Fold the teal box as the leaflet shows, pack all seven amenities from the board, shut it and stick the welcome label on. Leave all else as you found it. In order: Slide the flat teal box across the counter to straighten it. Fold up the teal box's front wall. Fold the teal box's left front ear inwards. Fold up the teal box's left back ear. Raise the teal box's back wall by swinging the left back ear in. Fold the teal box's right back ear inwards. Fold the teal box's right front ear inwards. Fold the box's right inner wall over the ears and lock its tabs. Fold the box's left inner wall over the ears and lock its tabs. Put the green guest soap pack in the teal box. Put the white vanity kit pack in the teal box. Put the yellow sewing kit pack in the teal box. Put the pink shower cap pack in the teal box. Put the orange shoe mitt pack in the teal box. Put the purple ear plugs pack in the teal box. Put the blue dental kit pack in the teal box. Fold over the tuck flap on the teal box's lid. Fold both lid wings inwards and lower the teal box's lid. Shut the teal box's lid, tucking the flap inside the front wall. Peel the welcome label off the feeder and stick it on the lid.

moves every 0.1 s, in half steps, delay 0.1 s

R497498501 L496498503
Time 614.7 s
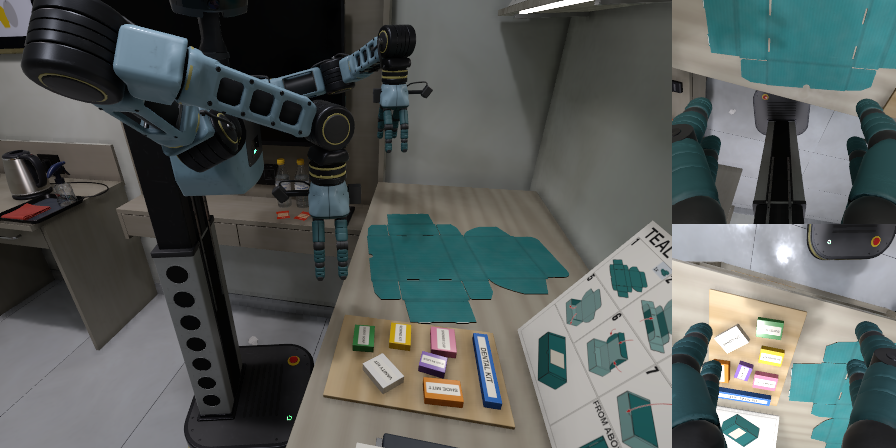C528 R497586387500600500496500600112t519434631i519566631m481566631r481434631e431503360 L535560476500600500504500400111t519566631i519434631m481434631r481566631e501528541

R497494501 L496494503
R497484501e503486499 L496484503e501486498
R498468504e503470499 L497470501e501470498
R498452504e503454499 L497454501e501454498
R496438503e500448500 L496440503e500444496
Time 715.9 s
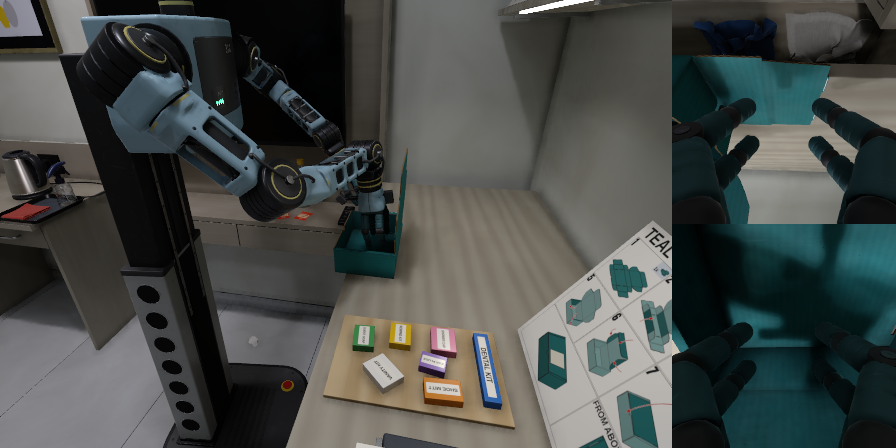C528 R526620456516599496524500597049t519467631i519533631m481533631r481467631e472561396 L518618522550585485523503597044t519530631i519470631m481470631r481530631e442532572

R497560496 L444584563496502491500
R497548496 L463580549
R498534499 L486574536
R499522497 L503566520
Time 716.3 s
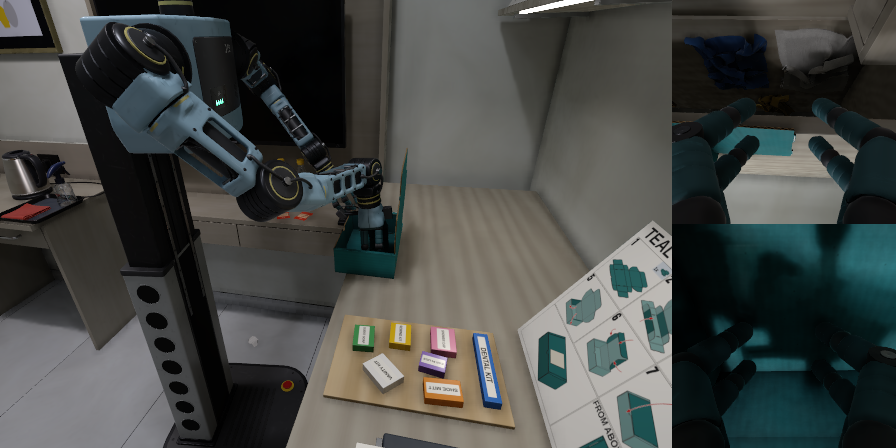C528 R526629456517599496524500597049t519467631i519533631m481533631r481467631e470562399 L510633532554582483525504597044t519530631i519470631m481470631r481530631e436532572

R499514497502500501500 L519546507
R497514496 L528526499
L532506494
R497516496t500500501i500501501 L531492493500500500500
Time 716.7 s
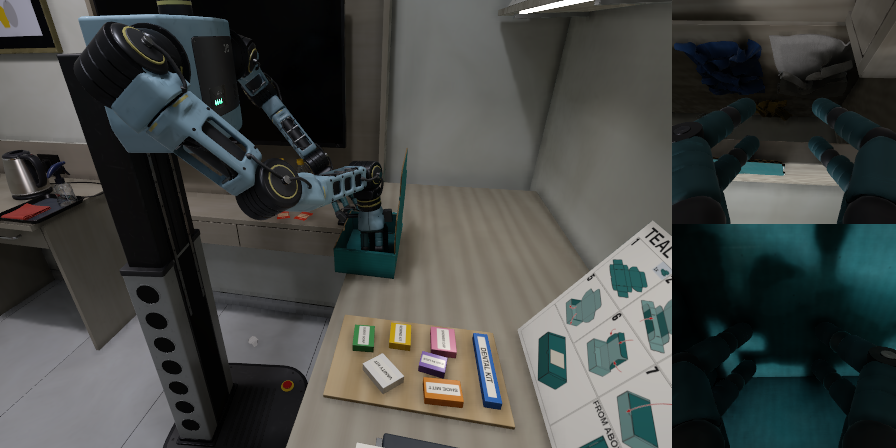C528 R526631456516599496524500597049t519467630i519533630m481533631r481467631e470562400 L513640534555582483525504597044t519530631i519470631m481470631r481530631e436539569

L522476493497500501500
L512462495496502500500
L504448493493502501500
Rt500500501 L502440488490502502500m500499500
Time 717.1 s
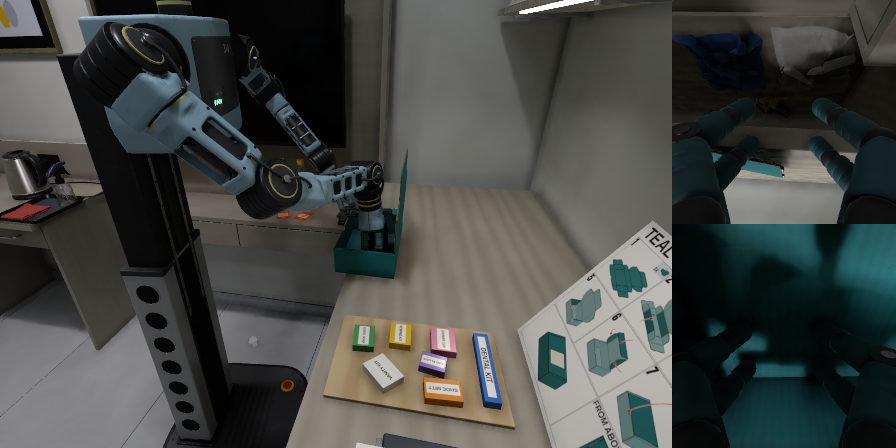C528 R526631456516599496524500597049t519467631i519532631m481533631r481467631e470561400 L516636533554582481525506597044t519530631i519470631m481470631r481530631e439538569

L499432479487502502500
L500428470487504504500
R497516496i500502501 L499428459485506503500
L498432452485508503500
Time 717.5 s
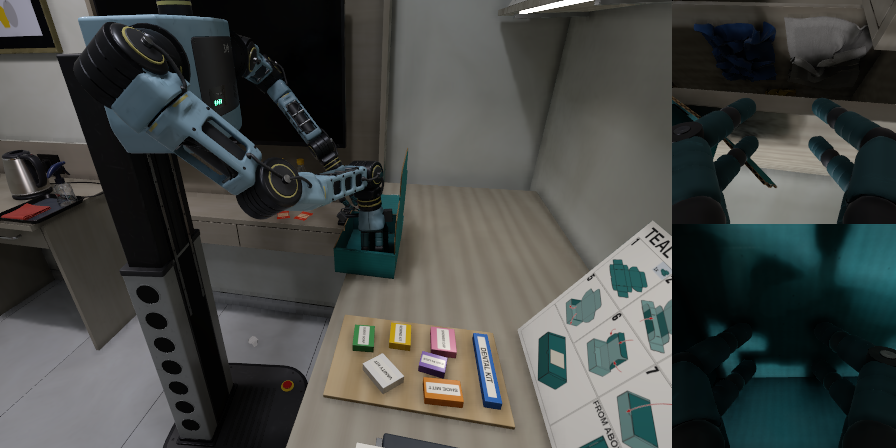C528 R526631456516599496524500597049t518467631i519532631m481533631r481467631e470562400 L516625530553581475527512596044t519530631i519470631m481469631r481530631e442528573

L498438443487510502500
Rt500500501 L498444438492516503500
Ri500503502 L501450433497522501500
Rt500500502 L507454431502528501500m500500501
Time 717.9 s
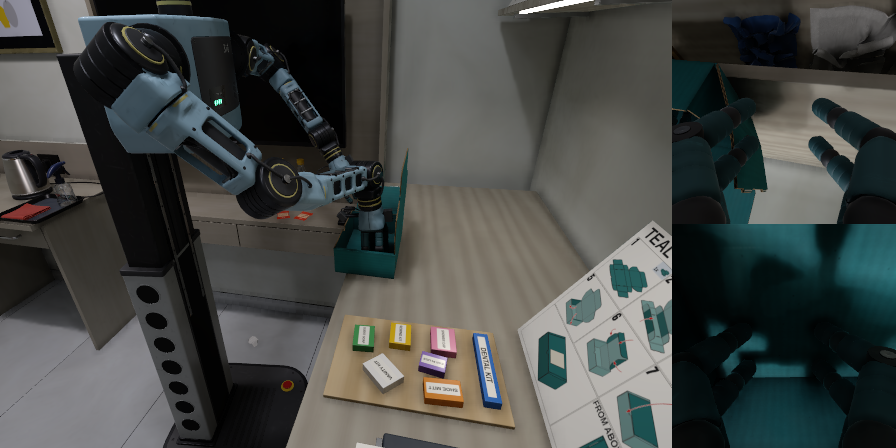C528 R526631456515599496524500597049t518467631i519532631m481533631r481467631e470561400 L515615521549580467533518593044t519530631i519470631m481470631r481530631e444520574

L515460429508532502500
L523466431513534505500m500499501
Rt500500501 L535474433517528507500
L548480439518518509500
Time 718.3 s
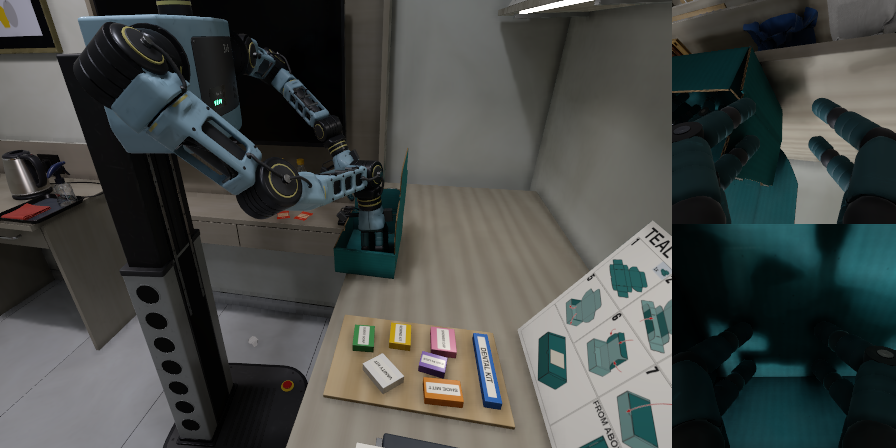C528 R526630456515599496524500597049t518467632i519532632m481533631r481467631e470561400 L518609509542583463549514586044t519530631i519470631m481470632r481530631e446523574

Ri500504500 L557486442516508513500
L560488446515498515500
Rt501500500 L563492449510484519500
L561494453509472521500m500497499
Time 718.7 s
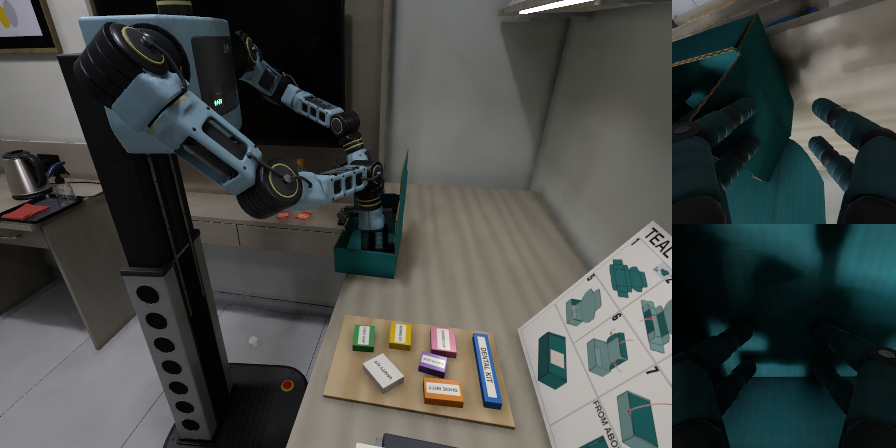C528 R526630456515599496524500597049t518467632i519533631m481533631r481467631e470561400 L527607500534589469552510585044t519530631i519470631m481471632r481530631e451539567

L552502453507462522500
L538510452510460516500
L519526451516464508500i500496501m500498500
L504542453522470498500i500493502m500500501
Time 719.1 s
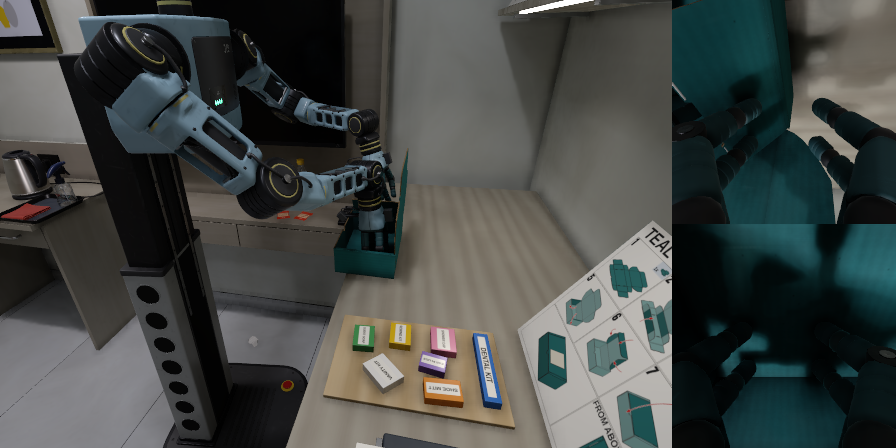C528 R526631456515599496524500597049t519467631i519533631m481533631r481467631e470561400 L535607493528594479534511594039t519530631i519475630m481468631r481530631e461551556

Ri500504500 L497558462516480482500i500492502m500501500
Rt499500500 L495568475506488467500i500491502
Rt500499500 L492570489497494458500i500492501m500501500
Rt500499500 L490562497491498457500i500494501
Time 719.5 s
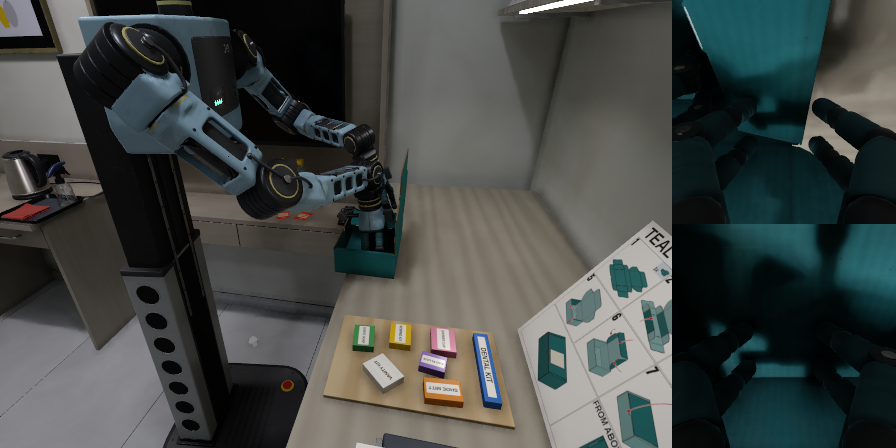C528 R526631456515599496524500597049t519468631i519534631m481533631r481467631e470561400 L535616487539592490524501597045t519530631i519469631m481469631r481530631e463558548

L490542502493500467500
Rt500499501i500504501 L492522503496500482500i500500501
Li500502500
Ri500504502 Lt499500500i500503500
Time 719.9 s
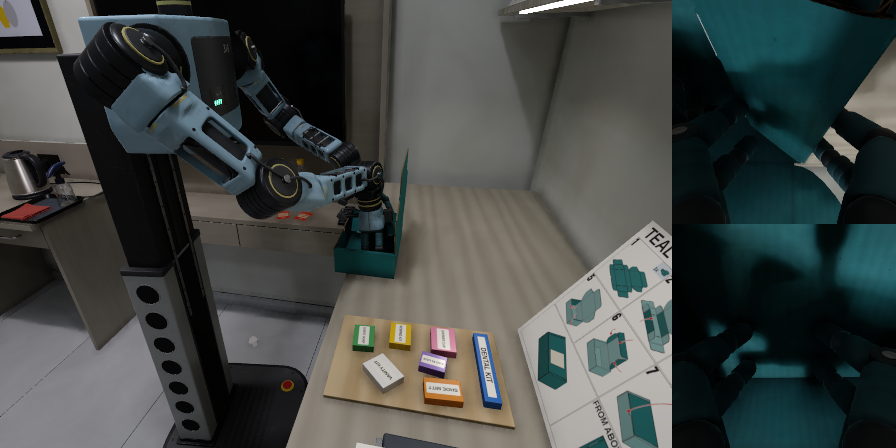C528 R526631456515599496524500597050t518467630i519533630m481533631r481467631e470561400 L534622487554583486524501597050t519531631i519464632m481469631r481531631e456560550

Li500504499
Li500505499
Rt500499501 L499504502i500506499
R497516496499500497500 L498506504499500493500
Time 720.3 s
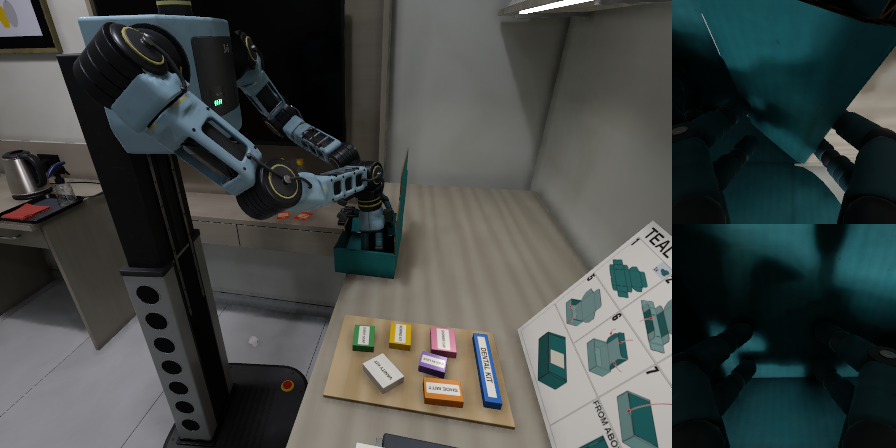C528 R526631456515599497524500597049t518467631i519533631m481533631r481467631e470562400 L534622487554583486523501597049t518531631i519465631m481469631r481531631e455560550

L497510505497500485500i500506499
L496512507496500478500i500507499
L495512509495500475500
L495510509496500478500t501500500i500507500
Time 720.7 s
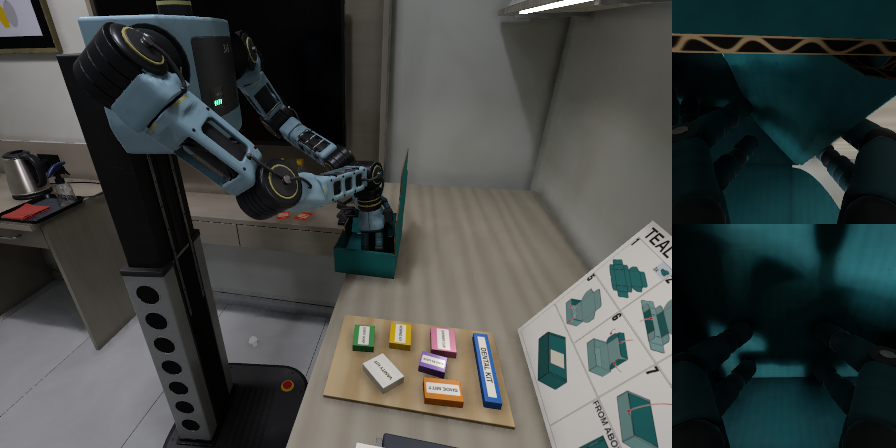C528 R526631456516599497524500597049t518467631i519533631m481533631r481467631e470562400 L534624487561578485523501597047t518531631i519468631m481469631r481531631e453560550

Rt501499501 L497510510497500480500
L498508508500498487500
L500506509
L501504507
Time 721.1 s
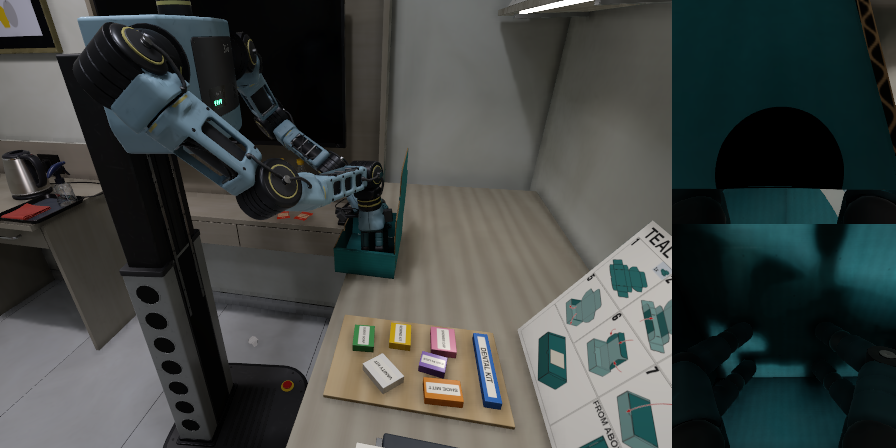C528 R526631456516599496524500597049t519467631i519533631m481533631r481467631e470562400 L534625489569571484523500597044t519531631i519470631m481469631r481531631e448561551

Rt500498501 L502502505503498499500i500504499
L502502505500502500500
L501500507495506502500i500504499
L500498509487512502500
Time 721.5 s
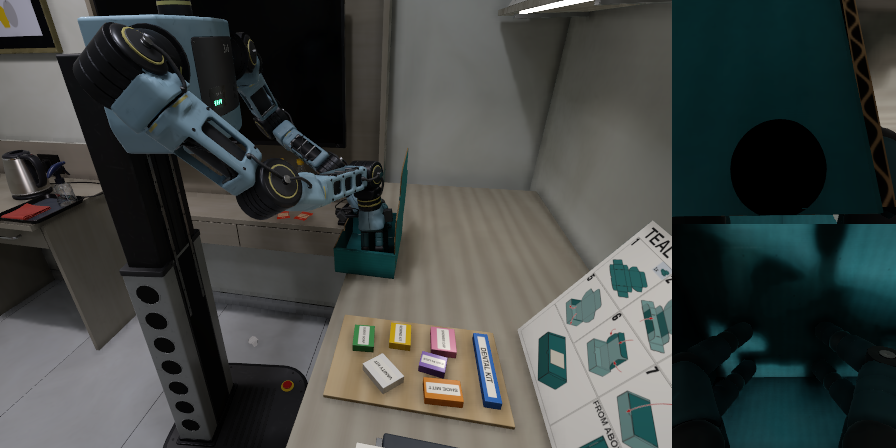C528 R526631456516599496524500597049t519467631i519533631m481533631r481467631e470562400 L534625489569571484522500597044t519531631i519470631m481469631r481531631e447562551

L500496509485516503500i500504499
L500496509482520504500
L500496509482520504500
L500496509482520504500
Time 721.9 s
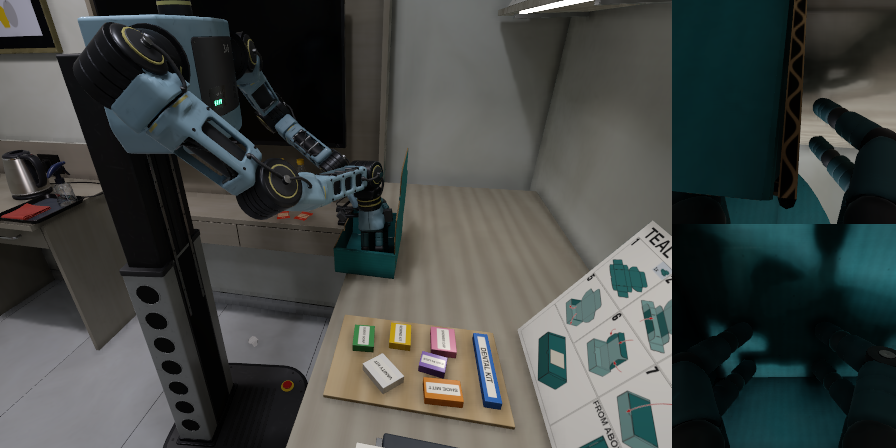C528 R526630456516599496524500597049t519467631i519533631m481533631r481467631e470561400 L534625490565570472531509595045t519531631i519469631m481469631r481531631e448557555

L500496509482520504500
L500496509482518504500
L502496510482518504500
L500498509484516505500
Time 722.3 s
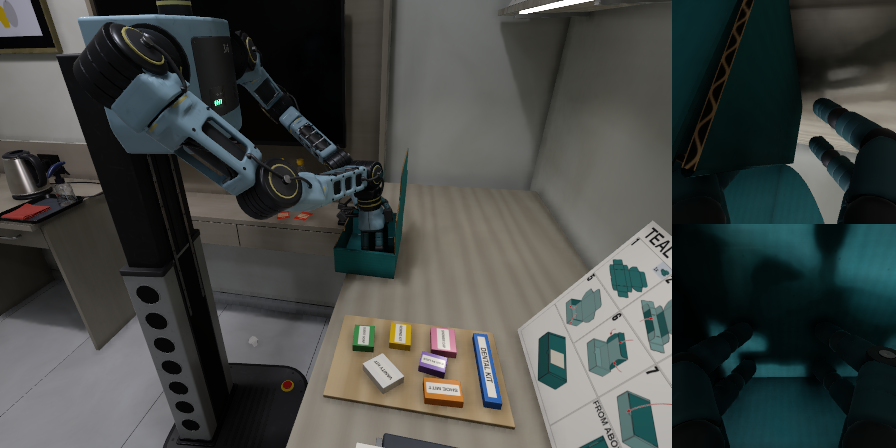C528 R526630456516599496524500597049t519467631i519533631m481533631r481467631e470561400 L534624491560568458541519589045t519531631i519469631m481469631r481531631e451551560

Ri500505500 L503498508487514504500
hold
L500500504502498501500
L499502497512486499500
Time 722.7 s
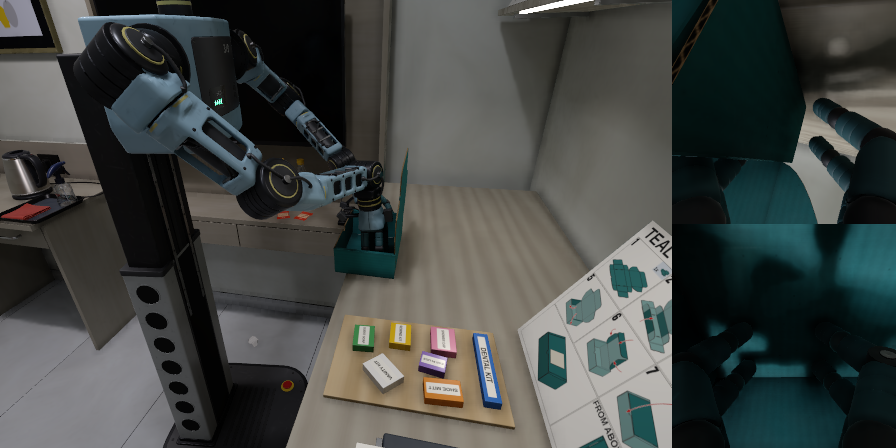C528 R526631456515599496524500597049t519467631i519533631m481533631r481467631e470561400 L534624492556566449546526585046t519531631i519468631m481469631r481531631e456545562

Ri500505501 L498502495520472497500i500506499e443564470
Rt500497501 L502504496525464495500
L503504499526460493500i500505500
L504504500521468495500
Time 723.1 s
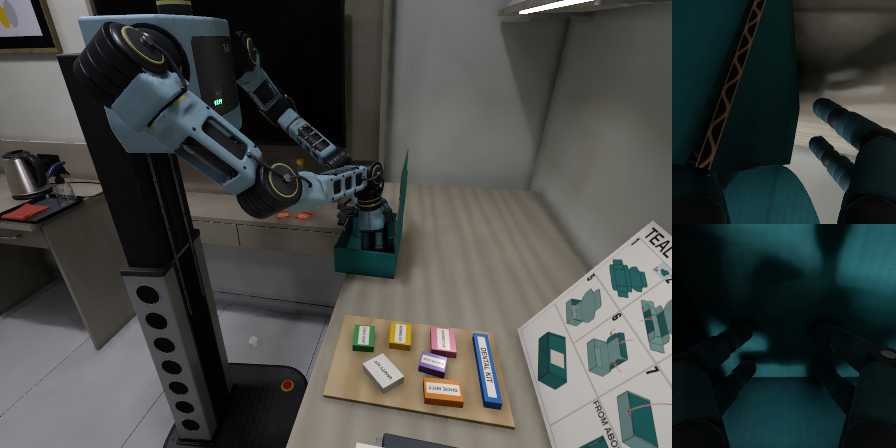C528 R526631456516599496524500597049t518467631i519533631m481533631r481467631e470561401 L534625492563570465534516593044t519531631i519470631m481469631r481531631e450553559

hold
Rt501497501
hold
Li500503500
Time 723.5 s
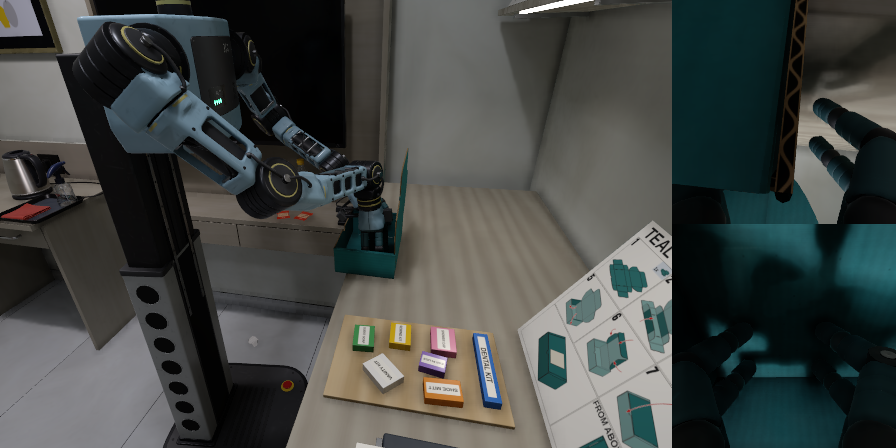C528 R526631456516599496524500597049t519467631i519533631m481533631r481467631e470561401 L534625492567571477523510597043t519531631i519471631m481469631r481531631e445559554

hold
Li500502500
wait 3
Li500502500
hold
hold
Rt500496501 Li500502500
hold
Li500501500
hold
Ri500505502
hold
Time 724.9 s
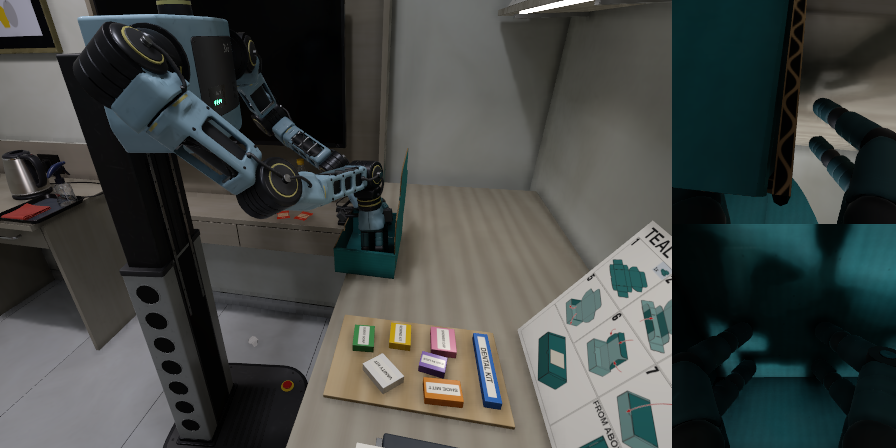C528 R526631456516599496524500597049t519467631i519533631m481533631r481467631e470561400 L534625492567571477523510597045t519531631i519470631m481469631r481531631e445560553

Li500502499
Ri500506501
hold
hold
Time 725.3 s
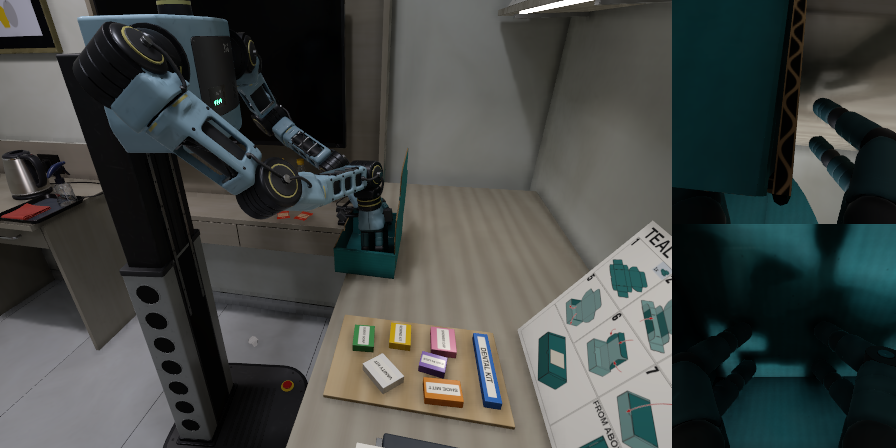C528 R526630456516599497524500597049t518467631i519532632m481533631r481467631e470561400 L534625492567571477523510597045t519531631i519469631m481469631r481531631e445560553

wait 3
Ri500507500 Li500503500
hold
hold
Rt500497501
hold
hold
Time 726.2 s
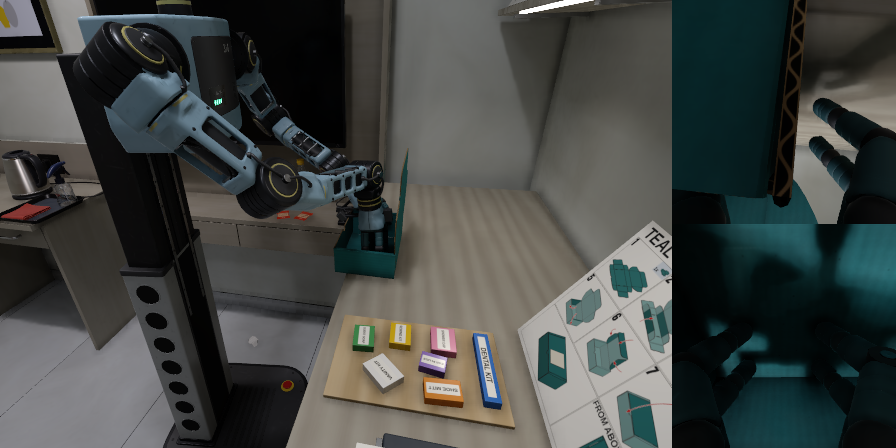C528 R526631456516599496524500597050t518467631i519534631m481533631r481467631e470561401 L534625492567571477523510597045t519531631i519469631m481469631r481531631e445560553

Li500503501
hold
Rt501497500
Li500503500
Ri500505501
hold
Li500503499
Lt500498500i500504499m500502500r500498500
Rt501497501 L500500500501502498500t500495500i500502499m500505500r500495500
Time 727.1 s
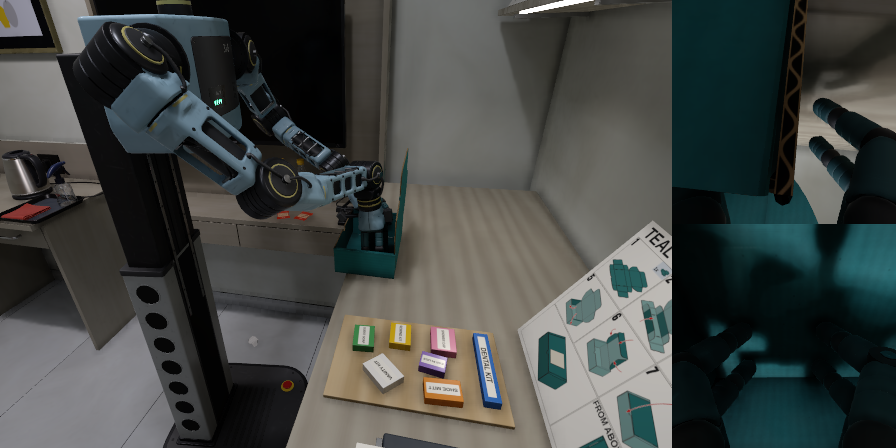C528 R526631456516599496523500597050t519467631i519533631m481533631r481467631e470561400 L534625492567571477523510597045t519531631i519469631m481469631r481531631e445560553

L500500500503506499500i500501500m500505500
L498500499503510499500t500495500m500505500r500495500
Rt500497502 L499500497503512499500t500495500i500501500m500505500r500495500
L498500499500512500500t500495500i500501500m500505500r500495500
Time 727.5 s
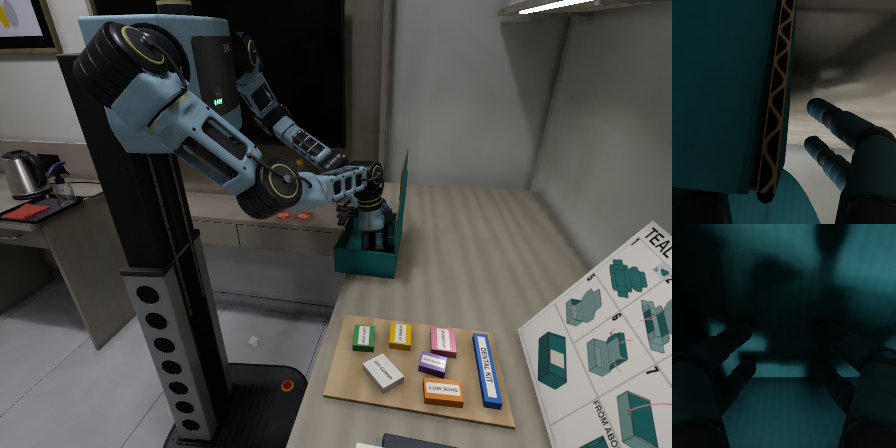C528 R526631456516599496523500597050t519467631i519533631m481533631r481467631e470561400 L534625492567570475527508596040t519525631i519468631m481474631r481526631e446559554

L498500499497510501500t500495500m500505500r500495500
L499498502495510502500t500495500i500501500m500505500r500495500
Ri500504501 L499498502493510501500t500495500m500505500r500496500
L499498502492510503500t500495500i500501499m500501500r500496500
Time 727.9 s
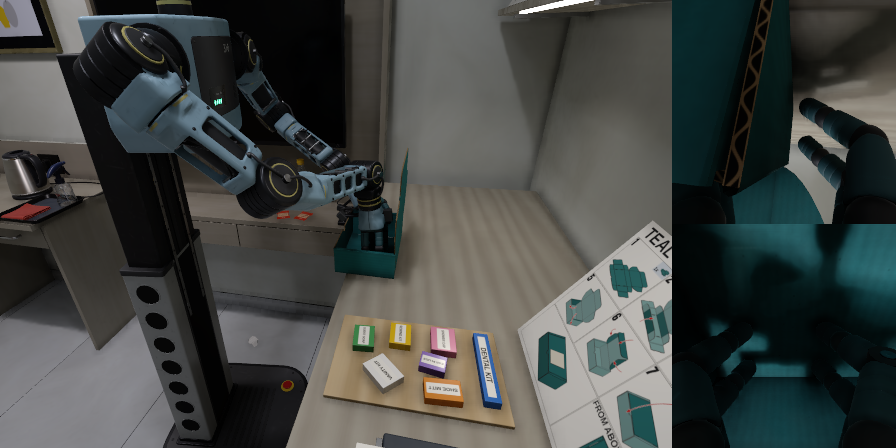C528 R526630456515599496524500597050t519467631i519534631m481533631r481467631e470561401 L534625492565570470532510594035t519519631i519467632m481479631r481520631e447557556

L499500502492508503500t500495500r500496500
L499500502492508503500t500495500i500501499r500496500
L499498502492508503500t500495500i500501500r500496500
Rt501497500 L499498502490510502500i500501500r500496500
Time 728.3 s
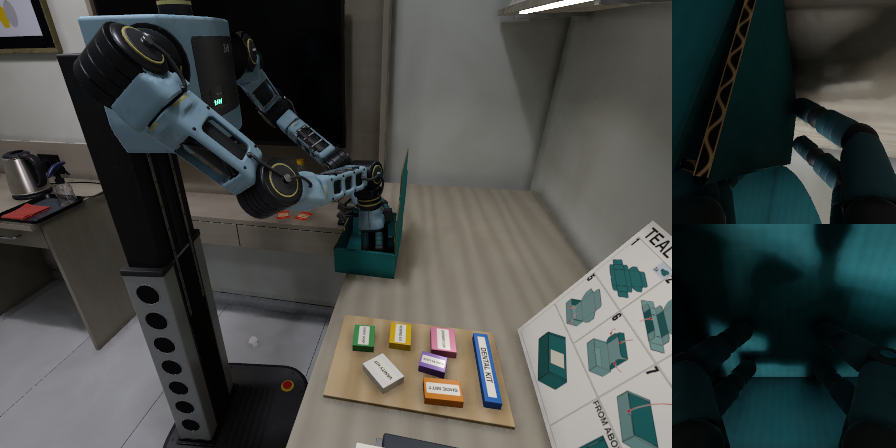C528 R526630456515599496524500597050t518467632i519533631m481533631r481467631e470561401 L534625492562569464537515592031t519513631i519466631m481479632r481516631e449554558

L499498502490510502500t499500500i500501500r500496500
L499498502493510501500i500501500r500496501
L499498502493508501500t500492497i500512498m500513496r500491496
L499498502495506502500t500483492i500527493m500526489r500479488
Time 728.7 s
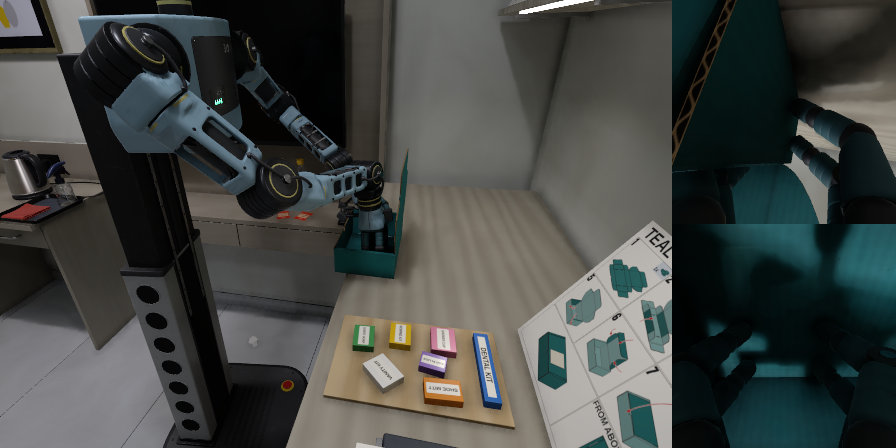C528 R526631457516599496523500597050t519466631i519533631m481533631r481467631e470561400 L534624492560568457542520589032t518512631i519464631m481479632r481512631e451551560

Lt500477487i500539486m500536480r500469479
Lt500479487i500530488m500534480
Rt500498501 Lt500480488i500527490r500473482
Lt500481489
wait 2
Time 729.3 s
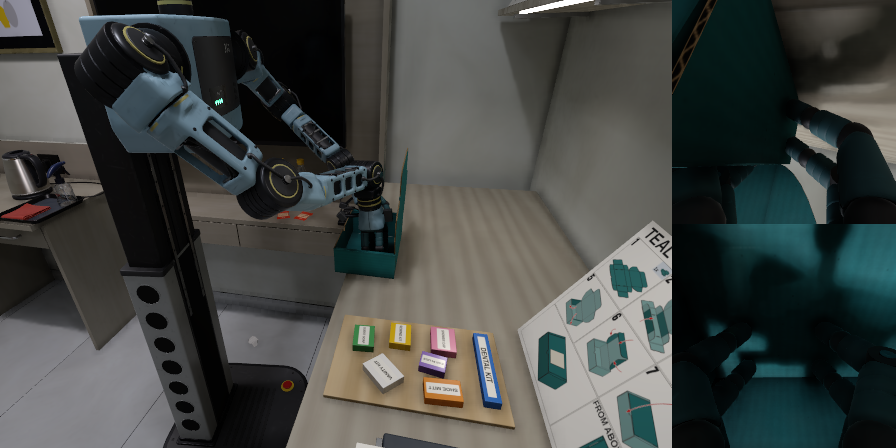C528 R526631457515599496523500597050t519466631i519533631m481533631r481467631e470561400 L534625493558567454543522588016t518507629i519475630m481483630r481508629e453549561

Rt500498501 L497496496503500499500
L497496496506498497500
L497498496509498496500
Rt500499501 L497498496512498495500
L499498497512498495500
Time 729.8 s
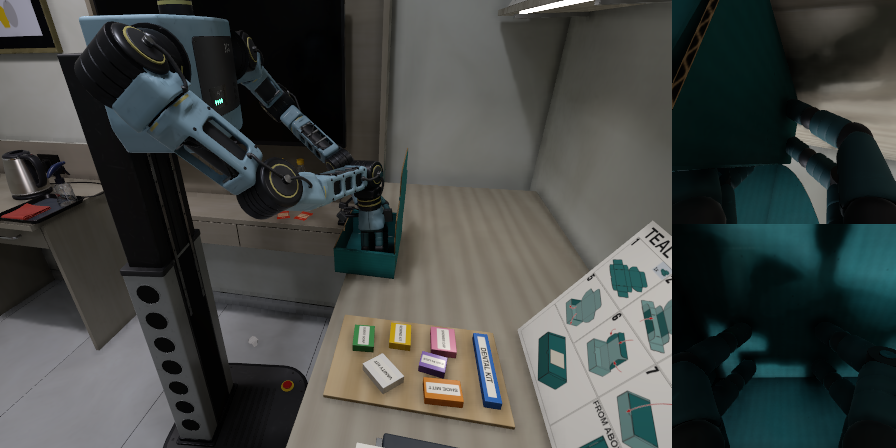C528 R526631457515599496524500597050t518466631i519533631m481533631r481467631e470561400 L534625493560568457543518589016t518507629i519474630m481484630r481508629e452550560

L499500497512496495500
L499500497512496495500
Rt501498501 L499500497513498496500
L501500498512498495500
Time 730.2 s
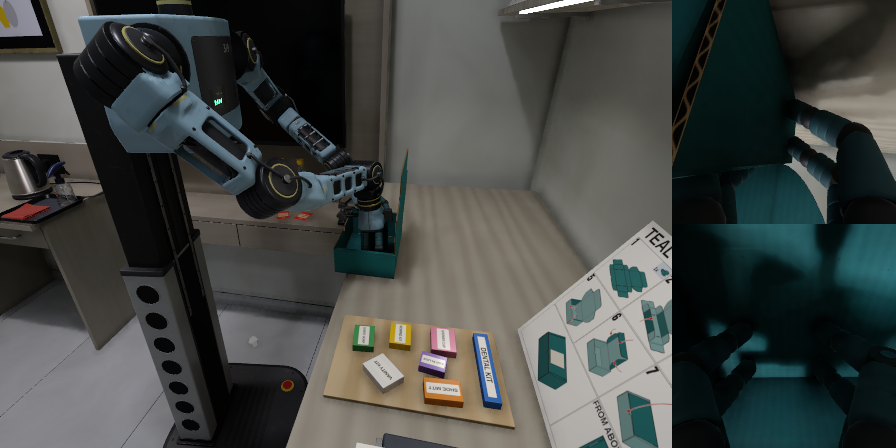C528 R526631456515599496524500597050t518467631i519533631m481533631r481467631e470561400 L534624492562569463541512590016t519507629i519475630m481485630r481509629e450552559

hold
L501502498506500497500
hold
Lm500530482r500470481
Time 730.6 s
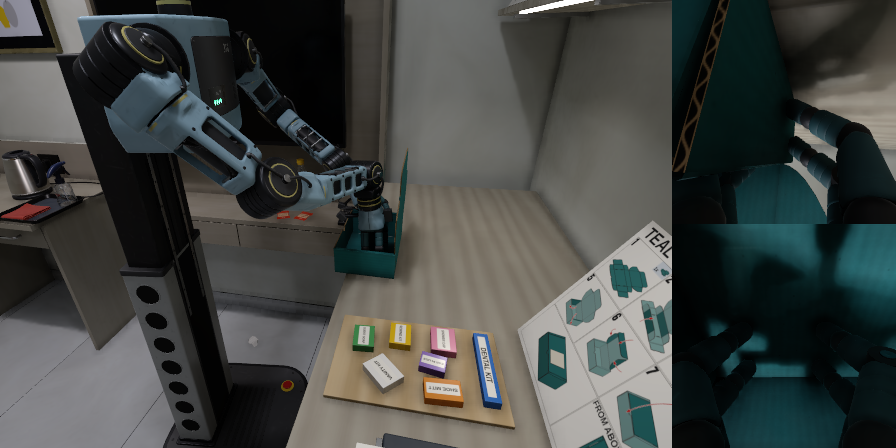C528 R526631456516599496523500597050t519467631i519533631m481533631r481467631e470561400 L534624492563570466540508591016t519507629i519474630m481486630r481510630e449553558

hold
Ri500504501
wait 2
L502506496510494507500t500486493i500520494m500524488r500478488
L503510495514490516500t500489495i500515496m500519491r500482491
Ri500503501 L501514494519486524500t500492496i500511497m500516493r500486493
L502518492522484527500t500493497i500507499m500513495r500488495
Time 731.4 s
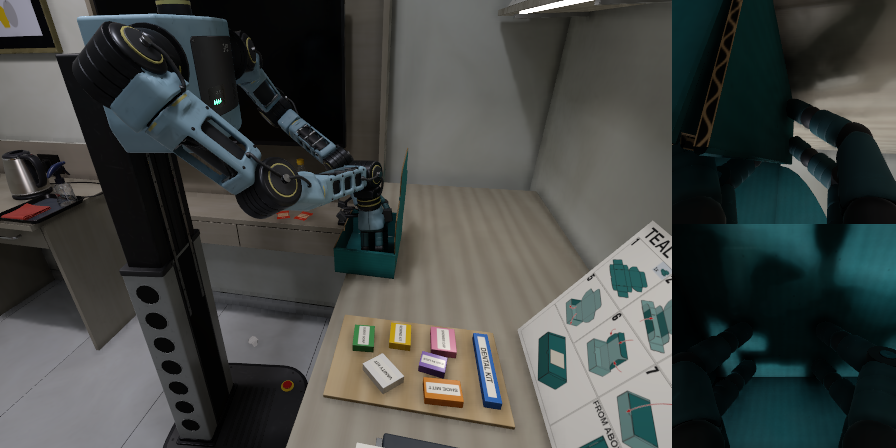C528 R526630456516599496523500597050t519467631i519534631m481533631r481467631e470561400 L534624492560574471537507593017t519508630i519475629m481485630r481510630e450554558

L502522492523484530500t500493497i500505499m500511496r500490496
L502528492522482532500t500493497i500506499m500509497
Rt501498500 L500532491522482532500t500494497i500504499m500509498r500491496
L500532491520484531500i500503500m500509498r500492497
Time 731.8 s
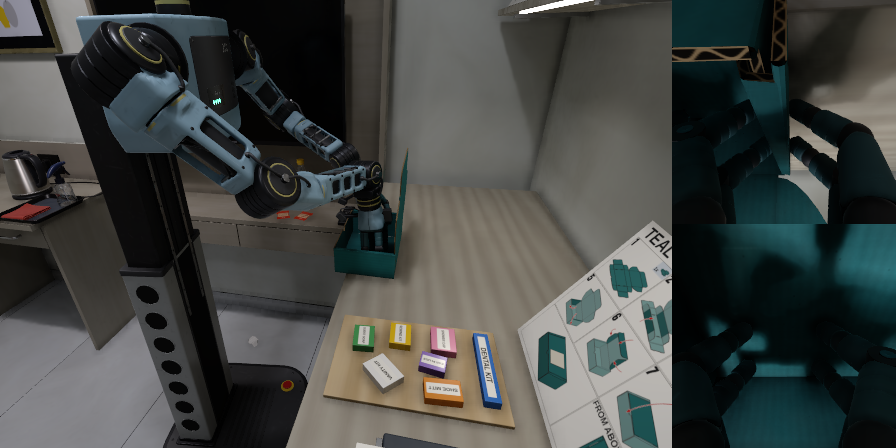C528 R526630456516599496524500597050t519467631i519534631m481533631r481467631e470561400 L534625492551585485527500596018t518510630i519475629m481484629r481511630e456556553

L499528493515488524500m500509498
Lt501493497i500502500m500509498
Ri500502501 Lr500492497
Li500501500
